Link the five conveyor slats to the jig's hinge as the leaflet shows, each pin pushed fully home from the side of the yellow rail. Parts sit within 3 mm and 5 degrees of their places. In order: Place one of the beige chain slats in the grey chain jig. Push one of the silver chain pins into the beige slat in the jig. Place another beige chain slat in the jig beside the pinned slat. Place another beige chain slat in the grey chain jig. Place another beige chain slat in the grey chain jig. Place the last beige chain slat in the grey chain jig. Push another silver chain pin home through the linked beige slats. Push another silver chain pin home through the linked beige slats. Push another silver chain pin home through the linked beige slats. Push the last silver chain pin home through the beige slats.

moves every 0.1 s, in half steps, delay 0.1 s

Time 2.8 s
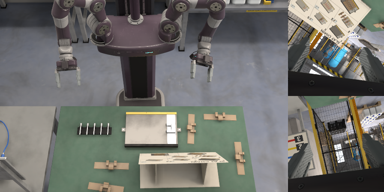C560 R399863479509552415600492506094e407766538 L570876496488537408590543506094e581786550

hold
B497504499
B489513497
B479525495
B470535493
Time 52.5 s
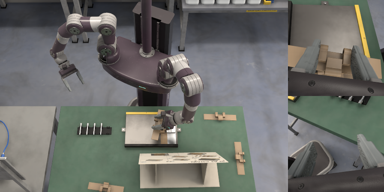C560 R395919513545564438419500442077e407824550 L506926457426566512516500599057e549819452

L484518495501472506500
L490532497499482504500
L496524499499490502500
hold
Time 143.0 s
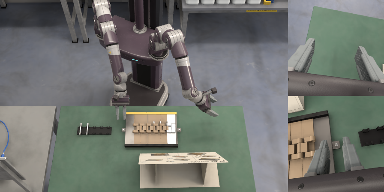C560 R452925463500570428400500500027e441849564 L591907470567574500499500400077e533826524

R390504501
R387506502
R390510501
R392510502
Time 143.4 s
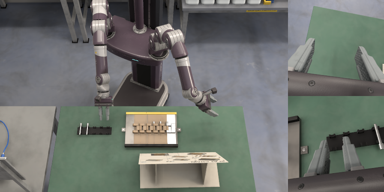C560 R431926463500570428400500500027e429843560 L591907470567574500499500400077e533826524

R399514503
R413520503
R449524502499500502500
R480524500e490520490
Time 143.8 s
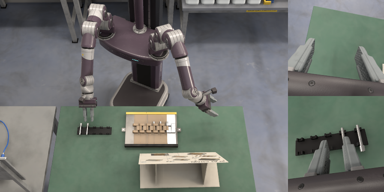C560 R411931463500570428400500500027e420844556 L591907470567574500499500400077e533826524

R496514502
R499502502
hold
hold
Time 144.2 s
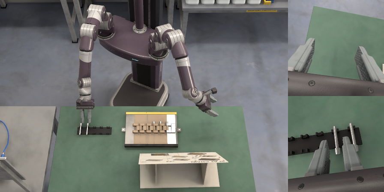C560 R411933463500570428400500500027e420845555 L591908470567574500499500400077e533825524

R500510503
R500520503
R502528501
R500530503
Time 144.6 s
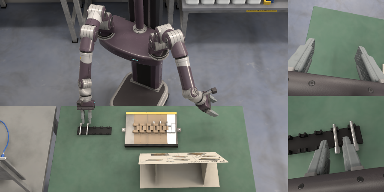C560 R411938463500570428400500500027e420849554 L591907470567574500499500400077e533825524

R500526503
R498518503
R499508504
R499500502
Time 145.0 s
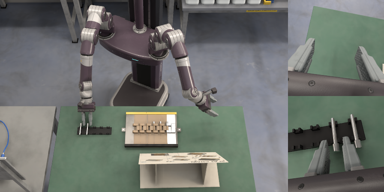C560 R411942463500570428400500500027e420853554 L591907470567574500499500400077e533825524

hold
hold
R500498503500500500473
hold
hold
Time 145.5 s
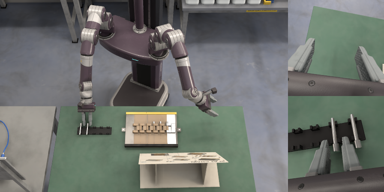C560 R411942463499570428400500500011e420853554 L591907470567574500499500400077e533825524

hold
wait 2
R498486503
R502472504
R514454505
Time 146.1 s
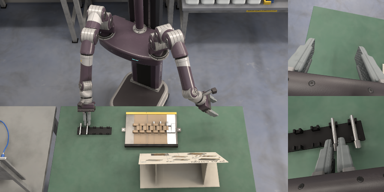C560 R411939463499570428400500500011e420850554 L591907470567574500499500400077e533825524

R532446511
R561456515
R586474521
R598486522
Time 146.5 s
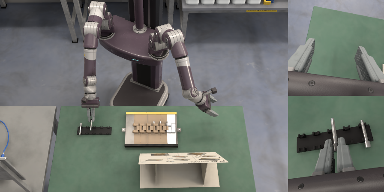C560 R423931465499570428400499501011e427846561 L591907470567574500499500400077e533825524

R599490523
R601492525
R601494525501498498500
R601496522e540516520
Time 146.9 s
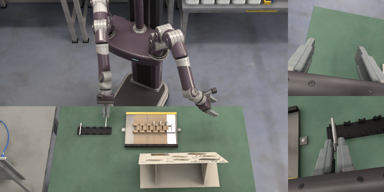C560 R445929470499570428400499501011e437854571 L591907470567574500499500400077e533825524

R601498522e540506510
R599498523e542500504
R599500523e546496499
R599504523
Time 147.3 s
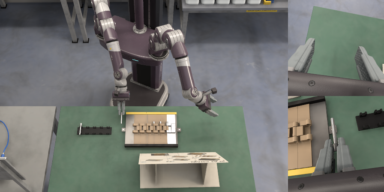C560 R466929475499570429400499500011e446854573 L591907470567574500499500400077e533825524

R599506523
R598506525
R595508523
R585514520501500498500
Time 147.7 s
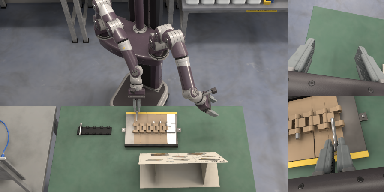C560 R488931479499570428400499501011e456858573 L591907470567574500499500400077e533825524

R569522518
R541524512
R514524505
hold
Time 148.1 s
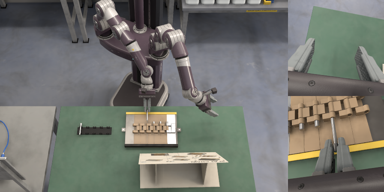C560 R498936481499570429400499501011e462863572 L591908470567574500499500400077e533825524

R498502503
hold
hold
R499500502
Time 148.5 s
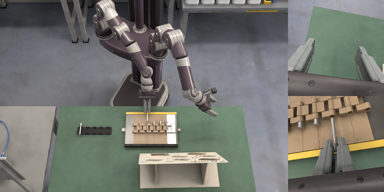C560 R498937481499570429400500501011e462863572 L591907470567574500499500400077e533825524

R497502500
R498504499
R498506499
R500508497499502502500
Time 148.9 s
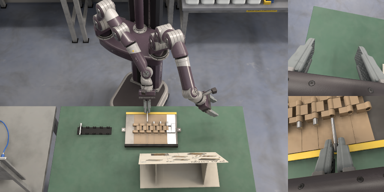C560 R497938481499570429400500501011e462864571 L591907470567574500499500400077e533825524

R499506494
R500502493
R498500493
R499496492498500499500
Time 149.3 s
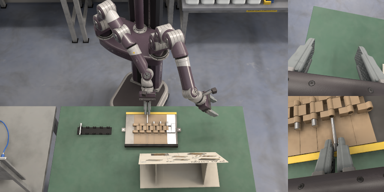C560 R497940478498570429400499502011e463866570 L591907470567574500499500400077e533825524

R499496492
R499498492
R499498492
R499498492
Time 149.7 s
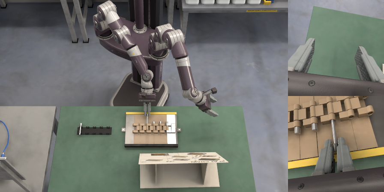C560 R497939476498570429400499502011e463866568 L591907470567574500499500400077e533825524

R499498492
R499496492
R499498492
R499498492
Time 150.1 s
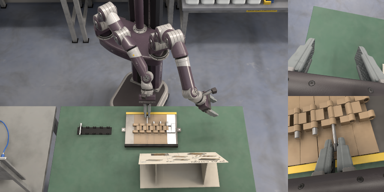C560 R497940474498570429400499502011e463867566 L591907470567574500499500400077e533825524

R499496492
R499498492
R499498492
R499496492
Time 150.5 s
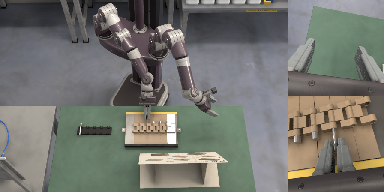C560 R497940471498570429400499502011e464868565 L591907470567574500499500400077e533825524

R499496492
R499496492
R499498492
R499498492
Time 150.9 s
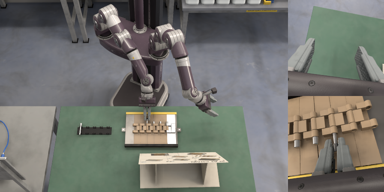C560 R497940469498570429400499502011e464868563 L591907470567574500499500400077e533825524

R499498492
R499496492
R499498492
R499496492
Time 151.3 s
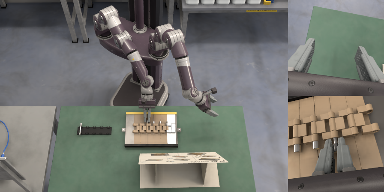C560 R497940466498570429400499502011e464869561 L591907470567574500499500400077e533825524

R498498493
R499496492
R499496492
R499498494
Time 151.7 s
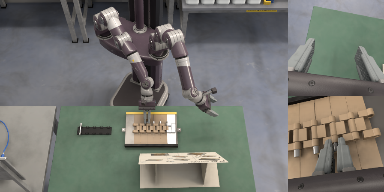C560 R497940464498570429400499502011e465870559 L591907470567574500499500400077e533825524

R500496497
hold
hold
R498498499498500499516
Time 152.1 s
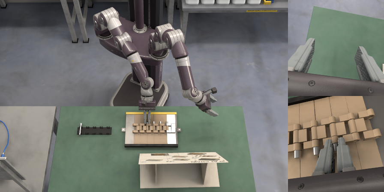C560 R497940464498570429400499502011e465870559 L591907470567574500499500400077e533825524

hold
hold
hold
hold
R499486504
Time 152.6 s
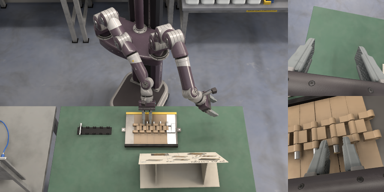C560 R497939464499570429400500502027e465870559 L591907470567574500499500400077e533825524

R498468503
R486446502
R468434504
R435446504e463452513
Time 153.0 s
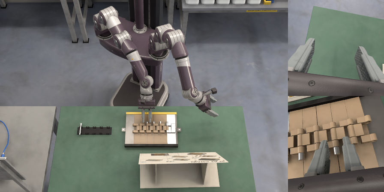C560 R494930464499570428400500501027e462862561 L591908470567574500499500400077e533825524

R404468502e448464514
R391482499
R388488500
R387492502
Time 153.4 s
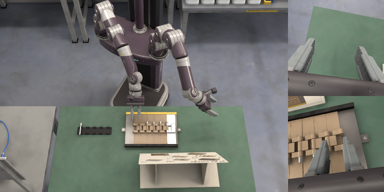C560 R473925464499570428400500501027e450854564 L591907470567574500499500400077e533825524

R389494503
R389494503499500502500
R387496502
R387500502500500500500
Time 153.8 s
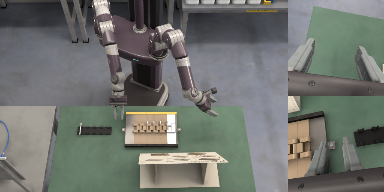C560 R452924464499570428400500501027e439848564 L591907470567574500499500400077e533825524

R387504502
R389506503
R390508501
R390508501
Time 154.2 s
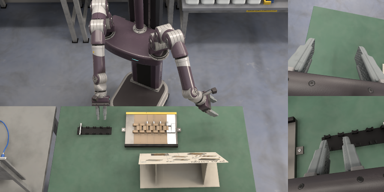C560 R425926463500570428400500501027e428841559 L591907470567574500499500400077e533825524

R392510502499500502500
R399514503
R412518502
R447522501
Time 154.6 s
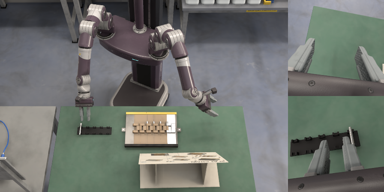C560 R403930463500570428400500500027e416841555 L591907470567574500499500400077e533825524

R480524500
R497516500
hold
hold
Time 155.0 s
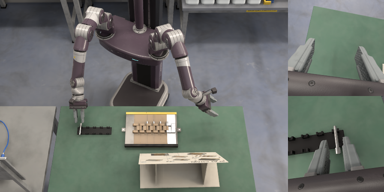C560 R401934463500570428400500500027e414845553 L591908470567574500499500400077e533825524

hold
R499508502
R500520503
R500528503
